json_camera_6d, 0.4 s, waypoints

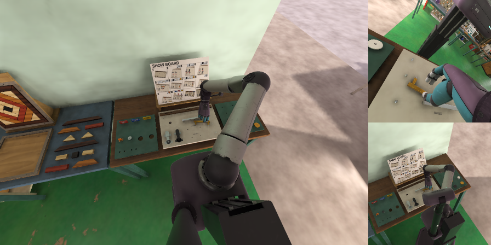R 153 -33 937, 0 49 87, -3 87 -49, 27, tips 15 26 124, 23 67 125, 6 68 125, -10 40 66, -22 39 59. Base. Head -12 60. Camera 1752, 0 -50 -87
{"arm": {"position": [0.153, -0.033, 0.937], "rotation": [0.999, 0.030, -0.017, -0.034, 0.873, -0.486], "gripper": 0.027, "thumb": [0.015, 0.026, 0.124], "index": [0.023, 0.067, 0.125], "middle": [0.006, 0.068, 0.125], "ring": [-0.010, 0.040, 0.066], "little": [-0.022, 0.039, 0.059]}, "base": [0.000, 0.000, 0.000], "head": [-0.201, 1.049]}

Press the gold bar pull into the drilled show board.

{"arm": {"position": [0.153, -0.031, 0.941], "rotation": [1.000, 0.000, -0.004, -0.002, 0.875, -0.483], "gripper": 0.027, "thumb": [0.015, 0.025, 0.124], "index": [0.023, 0.068, 0.125], "middle": [0.006, 0.068, 0.125], "ring": [-0.010, 0.040, 0.066], "little": [-0.021, 0.039, 0.059]}, "base": [0.000, 0.000, 0.000], "head": [-0.198, 1.049]}
